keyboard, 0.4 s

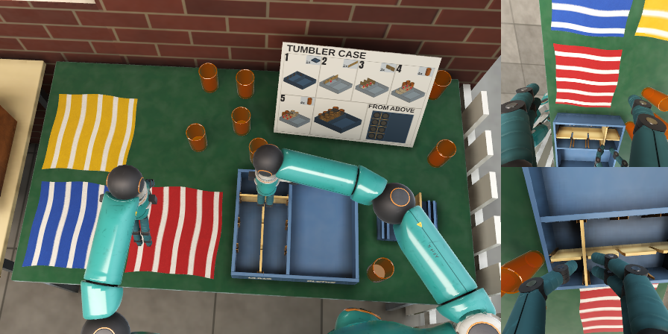R 30 1351 412, 0 100 -1, -8 -1 -100, 20, tips 0 -19 145, 12 18 146, -12 18 147. L -264 1233 324, -1 100 0, 5 0 100, 126, tips 0 75 145, 12 -74 147, -12 -74 147. Base. Camera 1461, -1 94 34, 100 1 0

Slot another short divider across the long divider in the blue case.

R> d54 r29 s16 e14
